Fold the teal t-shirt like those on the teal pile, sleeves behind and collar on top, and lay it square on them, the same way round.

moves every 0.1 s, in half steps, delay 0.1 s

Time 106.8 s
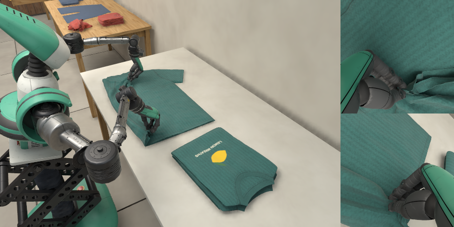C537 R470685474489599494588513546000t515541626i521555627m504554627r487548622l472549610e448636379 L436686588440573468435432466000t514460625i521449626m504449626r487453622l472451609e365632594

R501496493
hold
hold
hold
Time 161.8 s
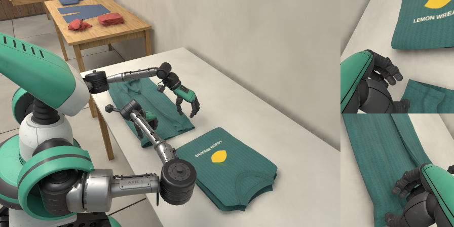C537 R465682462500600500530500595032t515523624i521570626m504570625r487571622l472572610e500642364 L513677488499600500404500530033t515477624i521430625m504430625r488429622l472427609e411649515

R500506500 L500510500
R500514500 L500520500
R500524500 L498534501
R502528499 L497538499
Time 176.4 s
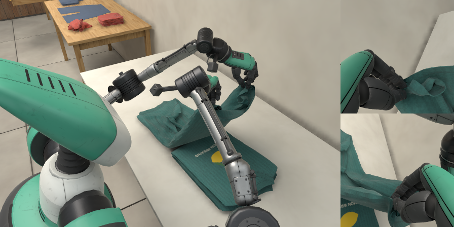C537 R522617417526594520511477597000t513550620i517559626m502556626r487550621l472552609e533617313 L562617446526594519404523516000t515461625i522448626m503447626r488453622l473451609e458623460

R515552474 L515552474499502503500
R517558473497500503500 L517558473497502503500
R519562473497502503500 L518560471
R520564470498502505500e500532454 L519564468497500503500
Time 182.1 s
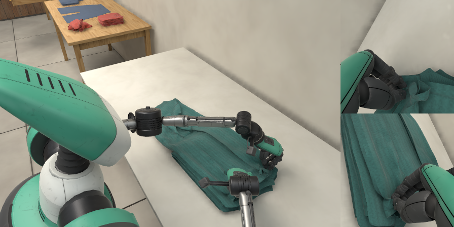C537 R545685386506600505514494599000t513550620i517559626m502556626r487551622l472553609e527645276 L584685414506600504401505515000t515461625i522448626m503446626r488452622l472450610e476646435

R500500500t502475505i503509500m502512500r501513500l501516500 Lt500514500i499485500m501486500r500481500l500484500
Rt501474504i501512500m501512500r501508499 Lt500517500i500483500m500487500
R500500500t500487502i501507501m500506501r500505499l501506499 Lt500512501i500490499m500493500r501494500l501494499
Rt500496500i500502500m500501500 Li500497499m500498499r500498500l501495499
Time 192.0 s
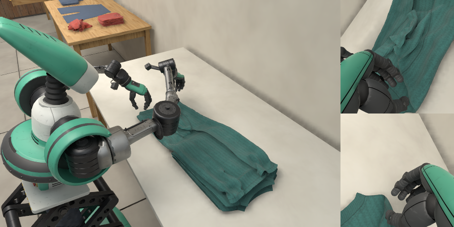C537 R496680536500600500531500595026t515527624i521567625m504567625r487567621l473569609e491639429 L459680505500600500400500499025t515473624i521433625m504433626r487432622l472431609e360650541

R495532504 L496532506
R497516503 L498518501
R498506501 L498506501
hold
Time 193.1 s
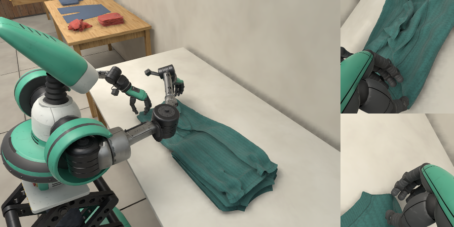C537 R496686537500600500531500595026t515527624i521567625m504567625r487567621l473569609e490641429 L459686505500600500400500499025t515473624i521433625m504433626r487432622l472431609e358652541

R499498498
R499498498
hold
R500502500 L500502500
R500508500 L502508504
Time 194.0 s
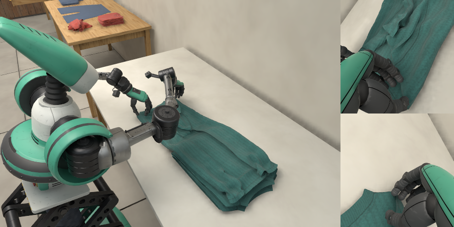C537 R496690537500600500531500595026t515527624i521567625m504567625r487567621l473569609e491642429 L460689507500600500400500499025t515473624i521433625m504433626r487432622l472431609e358652540

R500514500499498498500 L502514504
R500506500
hold
R499500498
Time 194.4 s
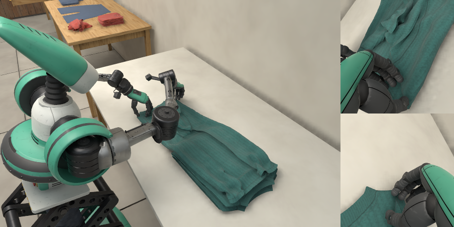C537 R496692537501600500530500595026t515527624i521567625m504567625r487567621l473569609e490643429 L460691507500600500400500499025t515473624i521433625m504433626r487432622l472431609e357653540

Lt500500501
hold
R500500500 L500500500
R500502500 L500502500
R500504500 L500504500
R498506501 L500506500t499501500
R497506499 L500506500
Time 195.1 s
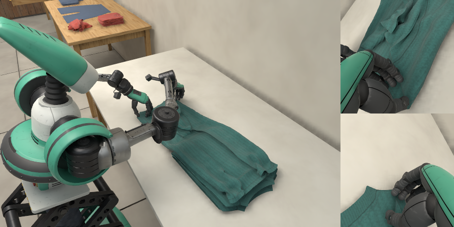C537 R496692537501600500530500595026t515527624i521567625m504567625r487567621l473569609e490643429 L460692508500600500400500499025t515473625i521433625m504433626r487432622l472431609e357653540

R499506498 L500506500
R502506499
R500506500r500499500l500498500 L500504500
R500506500t500504499i500498499m500499500r500495500l500495500 Lt500500499
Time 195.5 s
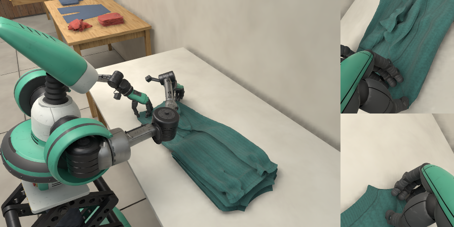C537 R496694537501600500530500595025t515527624i521567625m504567625r487567621l473569609e490644429 L460692508500600500400500499025t515473625i521433625m504433626r487432622l472431609e357653540

R500506500t500509498i500496499m500498500
Ri500496499 L500506500
R500506500t500507499i500497500
Rt500503500m500499500r500498500l500499500
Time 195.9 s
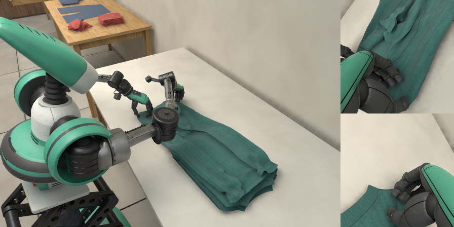C537 R496694537501600500530500595015t515534622i521563624m504565624r487563621l472564609e490644429 L460692508500600500400500499025t515473624i521434625m504433626r487432622l472431609e357653540

Rt500499501l500498500
Rt500497501m500499501r500497500
Rt500497501l500498500 Lt500500501
Rt500497501i500501501
Rt500497501
Rr500499500l500499500
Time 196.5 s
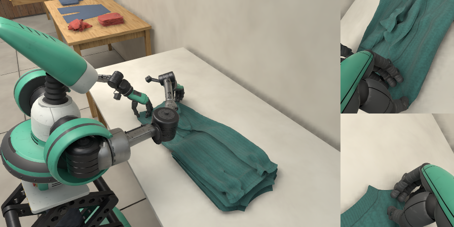C537 R496694537501600500530500595015t515533624i521562625m504563624r487559621l472561609e490644429 L460692507500600500400500499025t515473624i521434625m504433626r487432622l472431609e357653540

Rt500501500i500499500m500499501 Lt500497500i500503500m500503500r500503500l500503500
R499506498t501512497i500493498m500496500r500499500l500499500 L501504502t500495500i500505500m500506500r500506500l500505500
R500506496t502523491i499487495m500493498r500499500l500499500 L503504501t500495500i500505500
R500506494t503529486i499484493m500491497r500498500l500498500 L504504500t500495500i500506500m500506500r500506500l500505500
R500506494t503521489i499488495r500498500l500498500 L506504500t500495500i500506500m500506500r500506500l500505500
R500504494l500498500 L506504500t500495500i500506500m500506500r500506500l500505500
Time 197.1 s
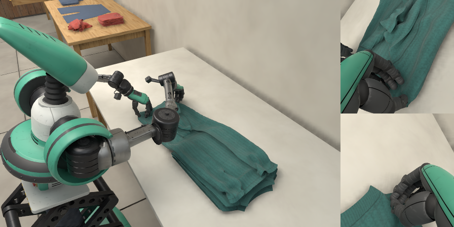C537 R496694536501600500530500595000t516548619i520556623m504556622r487557621l472560609e491645428 L461692508500600500400500499014t515468625i521439626m504440626r487440622l472437609e358654540

R500504494t503516492m500495499r500498500 L504506500t500494500i500507500m500506500r500506500l500505500
R500506494t503517492i500486495l500498500 L504506500t500494499i500507499m500506499r500506500l500505500
R498506494t503517491m500494499r500498500 L504504500t500493499i500508499m500506499r500506500l500505500
R498506494t503517491i500484494r500498500l500498500 L504504500t501493500i500507499m500506500r500506499l500505500
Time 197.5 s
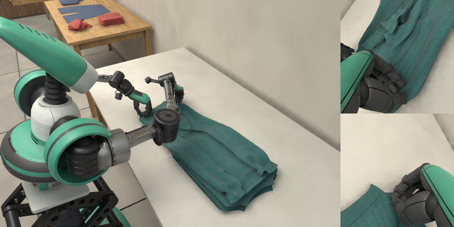C537 R496694535501600500530499595000t516550619i520557624m504555623r487555621l472557609e492645427 L462692507500600500400500499002t514463625i521446626m504448625r487447622l472443609e359654540

R498508494t503517491m501495499r500498500l500497500 L505506502i500506499m500505500r500505499l500505500
Ri499483494r500498500 Lt501496499i499504499m500501500l501505500
Rt503518490m501495498r500498500 Lt502482494i498511496m500504498
Rt503519490l501499500 Lt504469486i498518492m501507496
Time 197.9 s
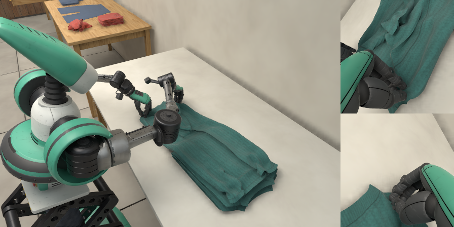C537 R495694535501600500530499595000t516550619i523555624m505553623r487553621l472554609e492645426 L462692508500600500400500499000t514463626i521449626m504452625r487453621l472450609e360654540

Ri496484493m500494498r500498500l501499500 Lt506461480i498523489m501510495l500501500
hold
Rt503520489i498483493l500499500 Lt506462480m500506496
Ri502481492r500499500l500499500
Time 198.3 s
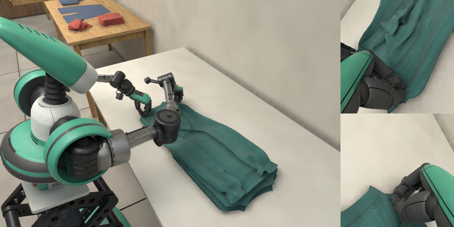C537 R495694535501600500530499595000t515549620i517556625m504552623r487551621l473553609e492645426 L462692508500600500400500499000t514461625i521448626m506456624r487453621l472451609e360654540

Rm500494498l500499500
Rt504518490r500498500l500498500
R502504499501500502500i495493497 L502502499
R503496497502500504500t503511494m501497499 L501496497501498502500
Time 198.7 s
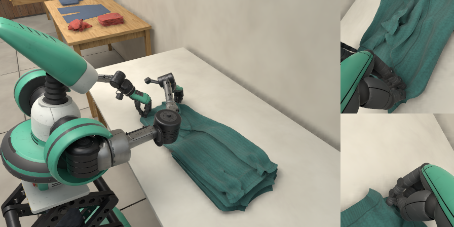C537 R495694535501600500530500595000t516559616i524544621m504548622r487550621l473552609e492645426 L462692508500600500400500499000t514461625i521448626m506456624r487453621l472451609e360654540

R503496497t503510494i496493497m501497499l500499500
Ri497489495r500499500
Rm500496498
hold
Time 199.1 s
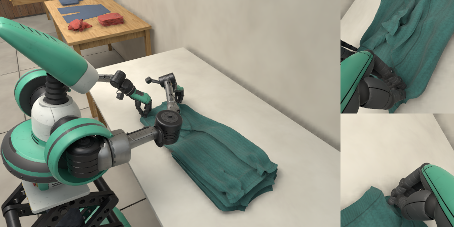C537 R496694534499600501530499595000t516560616i524546622m504549622r487549621l472550609e493645425 L463692508499600501400499498000t514461625i521448626m506456624r487453621l472451609e361654540

Rt503510494i495493496m500496498 L500500500
Rl500499500
Ri496492496
Rt505509495i499490495
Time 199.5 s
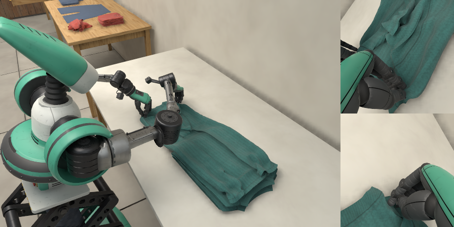C537 R495694534499600501530499595000t513561615i520546622m503549623r487548621l472550609e493645425 L463692508499600501400499498000t514461625i521448626m506456624r487453621l472451609e361654540

R501498502t505498501i501497498m501501500r500505501l499505501
R502498506t503478507i502512502m501511501r500514501l498514501
R500498506499500498500t501470509i501523503m500515502r500519501l499521500
R500498506t500464510i501521504m500518503r501513500l501515499
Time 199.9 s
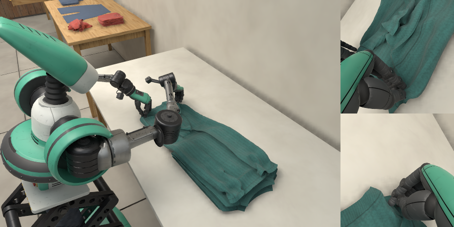C537 R496694535499600501530500595000t514561614i521547621m503551622r487557622l471558610e492645426 L463692508499600501400499498000t514461625i521448626m506456624r487453621l472451609e361654540

R500498504t500464511i501521505r501508499
R502496504500502500500t501467511i501518505m501513503r500505499l501504499
R502498504t501467510m501511502
R502498504t502487502i499507501m501506501
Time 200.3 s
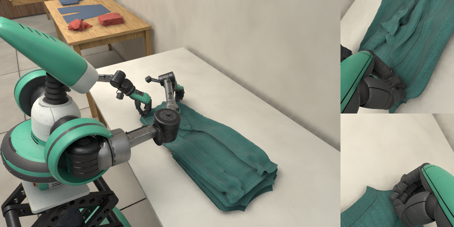C537 R496693536500600500531500595020t514531624i522565625m504567625r488569621l472571609e491644427 L462692508499600501400499498000t514461625i521448626m506456624r487453621l472451609e361654540

Ri499504500
R499498503
Rm500502500
hold
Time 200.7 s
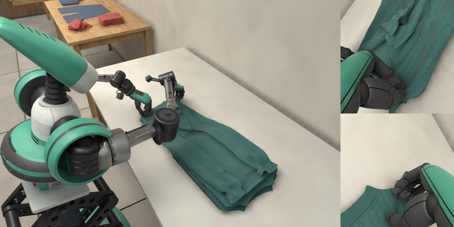C537 R496693536500600500531500595031t515524624i521570625m504571625r487570621l472572609e491644428 L463692508499600501400499498000t514461625i521448626m506456624r487453621l472451609e361654540

R500498500
Rm500499500
R500494500
R500492500
R500488500
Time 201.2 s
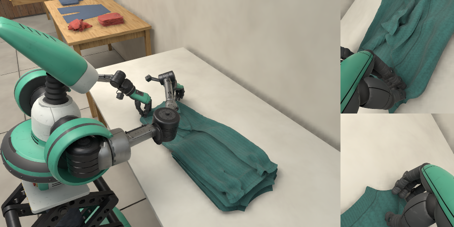C537 R496692537500600500531500595032t515524624i521570625m504571625r487570621l472572609e491644428 L463692508499600501400499498000t514461625i521448626m506456624r487453621l472451609e361654540

R500488500
R500484500
R500484500
hold
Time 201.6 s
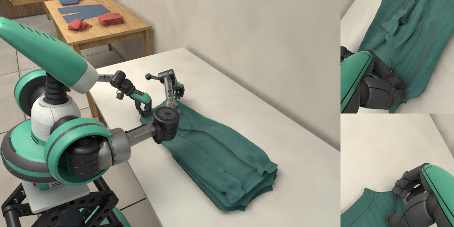C537 R496690537500600500531500595032t515524624i521570625m504570625r487570621l472572609e491643428 L463692508499600501400499498000t514461625i521448626m506456624r487453621l472451609e361654540

R499496498
hold
hold
hold
R499504498502500499500
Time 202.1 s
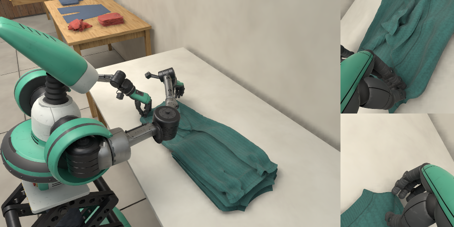C537 R496689536500600500531500595032t515524624i521570625m504570625r487570621l472572609e491643428 L462692508499600501400499498000t514461625i521448626m506456624r487453621l472451609e361654540

R499508498506500498500
R500512496509500496500
R500512496512498497500
R500512496509498496500
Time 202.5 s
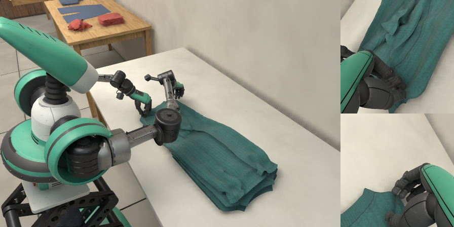C537 R496691536502600506531494595032t515524624i521570625m504570625r487570621l472572609e493645425 L462692508499600501400499498000t514461625i521448626m506456624r487453621l472451609e361654540

R498510496507500497500
hold
hold
hold
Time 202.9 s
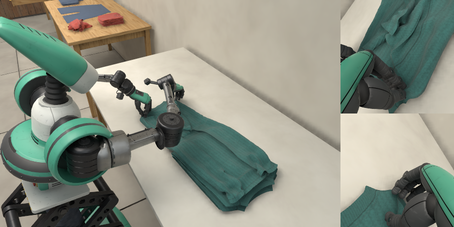C537 R496692536503600509531490595032t515524624i521570625m504570625r487570621l472572609e494646423 L462692508499600501400499498000t514461625i521448626m506456624r487453621l472451609e361654540

hold
R500502500
R500504500
R500506500
R500506500
R500506500
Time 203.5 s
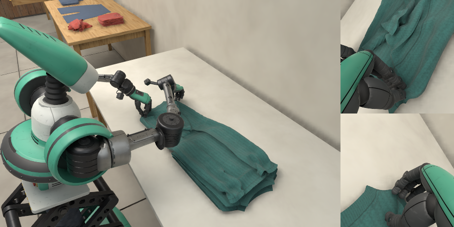C537 R496693536503600509531490595032t515524624i521570625m504570625r487570621l472572609e494646423 L462692508499600501400499498000t514461625i521448626m506456624r487453621l472451609e361654540

R500506500
R500508500 L500500500
hold
hold
R500506500
hold
hold
Rt501500501
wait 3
Rt502499500
R502506499498500501500t501506500i500495500m500495500r500495500l501494500
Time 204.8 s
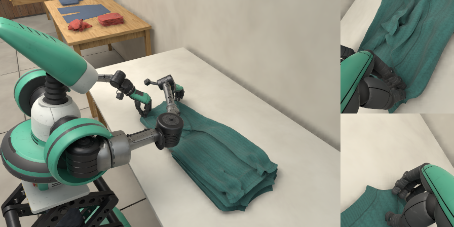C537 R496693536503600509531491595031t514524625i521570625m504570625r487570621l472572609e494646423 L462692507499600501400499498000t514461625i521448626m506456624r487453621l472451609e361654540

R502506499496500502500
R500506500496500502500i500495500m500495500r500495500
R499506498t500506500i500495500m500495500r500495500l500496500
R500506496498500501500i500495500m500495500r500495500l500496500
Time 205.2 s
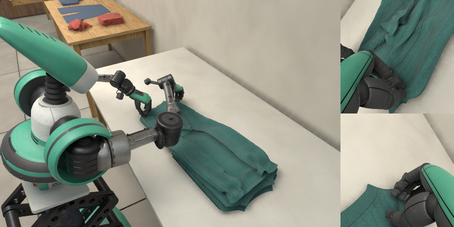C537 R496693536502600507530493595020t514529625i521564625m504564625r487564621l473566609e493646424 L462692508499600501400499498000t514461625i521448626m506456624r487453621l472451609e361654540

R500506496t501506500i500495500m500495500r500495500l500496500
R500506496t501506500i500495500m500495500r500495500l500496500
R500506496t500507499i500495500m500495500r500495500l500496500
R500508496t500507499i500494500m500495500r500495500l500496500
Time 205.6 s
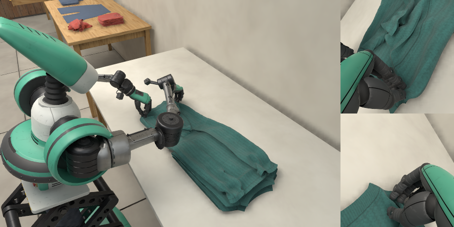C537 R495693535502600506530494595008t515535625i521558626m504558625r487558622l473560609e494646424 L462692508499600501400499498000t514461625i521448626m506456624r487453621l472451609e361654540

R500506496t500507499i500494500m500495500r500495500l500496500
R500506496i500494500m500495500r500495500l500496500
R500508494t501505500i500493499m500495500r500495500l500496500
Rt500507500i500492498m500494500r500495500l500496500
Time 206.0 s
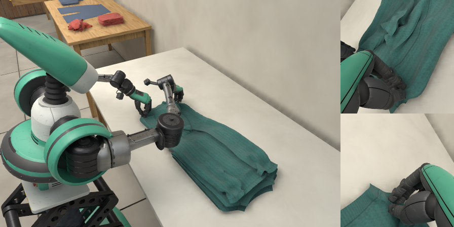C537 R495693534502600506530493595001t515538625i522554627m504554626r487552622l472555609e494646423 L462692508499600501400499498000t514461625i521448626m506456624r487453621l472451609e361654540

R500508496t501505499i499495498m500499499r500495500l500494500
Rt502518493i498488495m500494497l500495500
Rt504532486i497482492m501490495
Rt506540479i497478489m501487494
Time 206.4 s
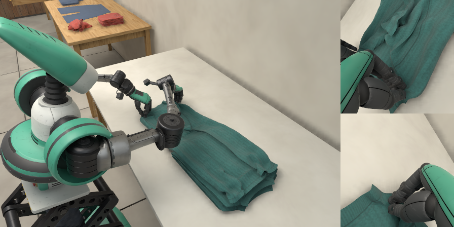C537 R495693534502600507530493595000t514537626i521549625m504554626r487548622l472550609e494646423 L462692508499600501400499498000t514461625i521448626m506456624r487453621l472451609e361654540

hold
Ri496479490
L500498500
R501502497501500502500 L500494500501500502500
R503494497503500503500 L502488499503500503500
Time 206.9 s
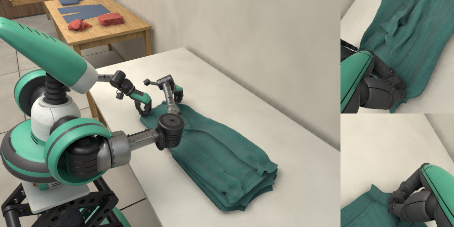C537 R495693534502600507530493595000t514538626i521550625m505554626r487548622l472549609e495646422 L462691507499600501400499498000t514461625i521448626m506456624r487453621l472451609e361654540

R504486494504500505500 L504480498506500504500
R504476494507502506500 L505474496509500505500
R504468494510502509500 L504468494509500507500
R506462493513500510500 L505464491512502508500
